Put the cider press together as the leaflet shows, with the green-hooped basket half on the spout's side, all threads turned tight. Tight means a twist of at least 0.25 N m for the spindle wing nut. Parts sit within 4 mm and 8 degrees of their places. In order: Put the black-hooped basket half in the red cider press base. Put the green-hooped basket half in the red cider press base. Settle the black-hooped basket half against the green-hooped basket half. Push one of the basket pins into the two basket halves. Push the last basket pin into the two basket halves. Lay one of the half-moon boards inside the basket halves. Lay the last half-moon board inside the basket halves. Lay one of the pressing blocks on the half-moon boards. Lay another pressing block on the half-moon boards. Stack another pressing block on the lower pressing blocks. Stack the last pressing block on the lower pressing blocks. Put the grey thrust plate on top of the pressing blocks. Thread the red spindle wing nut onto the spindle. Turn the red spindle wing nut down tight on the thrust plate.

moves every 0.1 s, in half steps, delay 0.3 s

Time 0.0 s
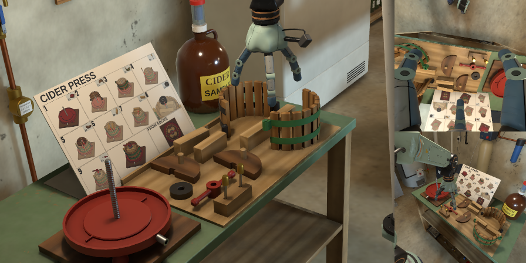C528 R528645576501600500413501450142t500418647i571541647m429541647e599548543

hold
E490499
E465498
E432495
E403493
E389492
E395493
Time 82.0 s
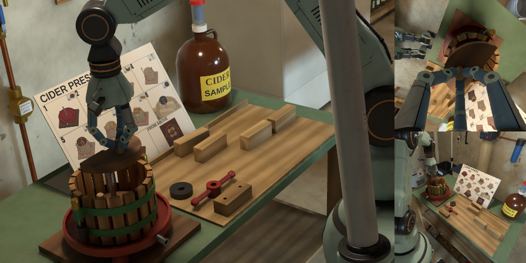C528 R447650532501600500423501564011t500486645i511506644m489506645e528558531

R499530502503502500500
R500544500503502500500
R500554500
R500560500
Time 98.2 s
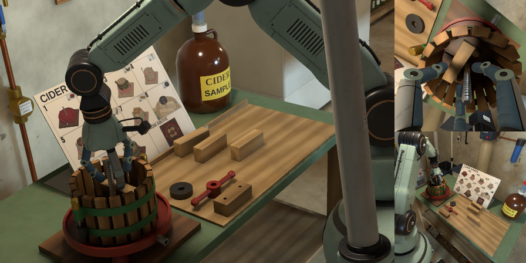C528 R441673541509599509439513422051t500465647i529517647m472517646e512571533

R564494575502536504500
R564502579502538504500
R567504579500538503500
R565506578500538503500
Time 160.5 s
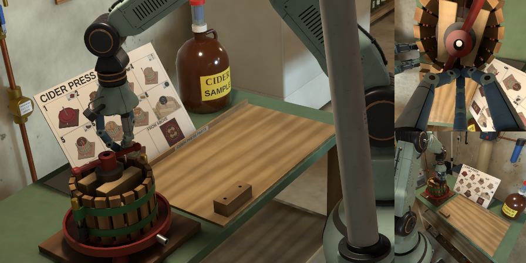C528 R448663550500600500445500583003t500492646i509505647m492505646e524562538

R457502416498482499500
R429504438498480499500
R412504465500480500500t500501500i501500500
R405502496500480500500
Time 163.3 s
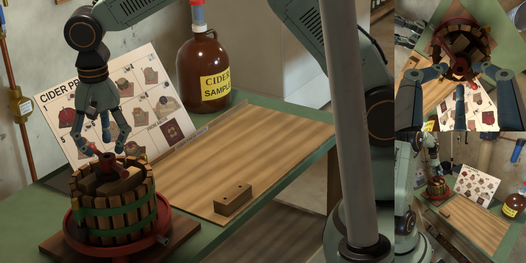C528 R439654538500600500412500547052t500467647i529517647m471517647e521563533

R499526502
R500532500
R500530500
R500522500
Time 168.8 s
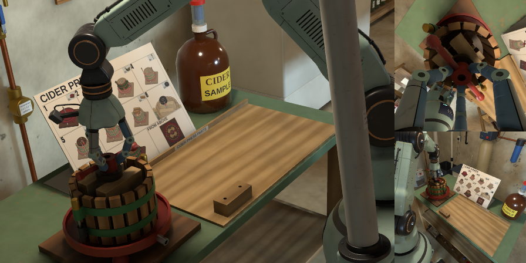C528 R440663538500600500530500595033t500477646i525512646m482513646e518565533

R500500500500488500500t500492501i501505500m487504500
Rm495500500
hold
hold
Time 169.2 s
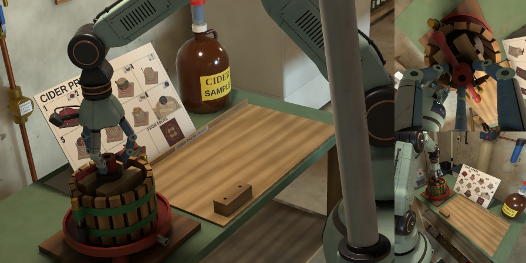C528 R440663538500600499519501598054t500466646i533516647m472519646e518565533

R500482500m501499500
R502462501
R507452510
R517454522
R532460542
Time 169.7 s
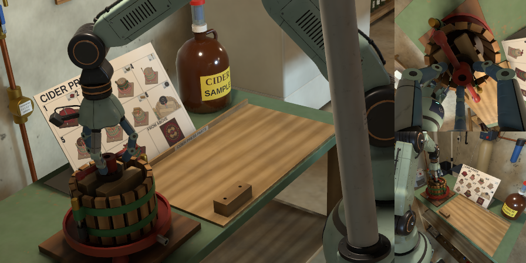C528 R440662538500600500518500598055t500465646i531517647m469518646e519565533

R545466561
R551470573
R554472575
R552474571
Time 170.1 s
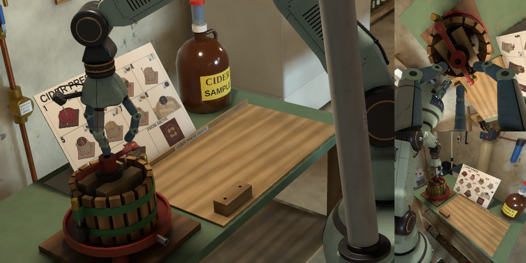C528 R443652542500600500518500598055t500465646i531517647m470518646e525561535

R547476565
R536482550
R522488531
R510496514
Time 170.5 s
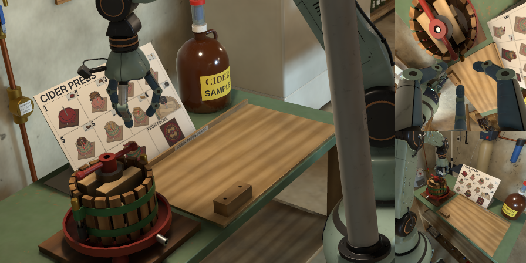C528 R455646558500600499518501598055t500465646i531517647m470518646e534556539

hold
R500500500
hold
hold
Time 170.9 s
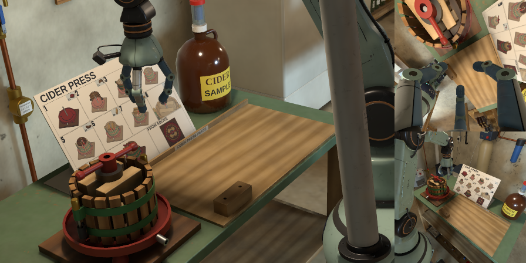C528 R460643566500600499518501598055t500465646i531517647m470518646e538554540

hold
hold
hold
hold
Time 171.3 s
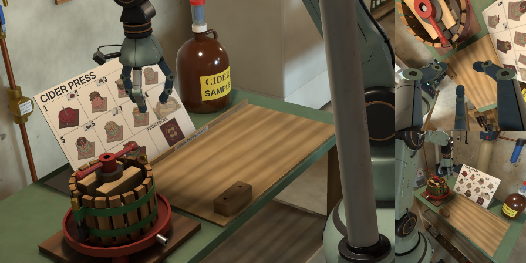C528 R461643566500600499518501598055t500465646i531517647m470518646e538554540

hold
hold
hold
hold
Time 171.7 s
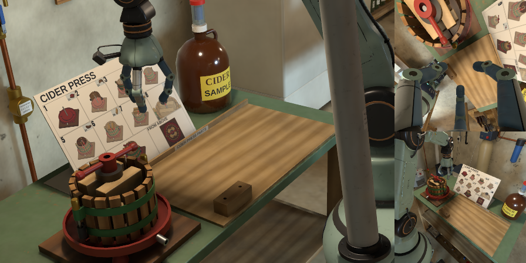C528 R460643566500600499518501598055t500465646i531517647m470518646e538554540

done
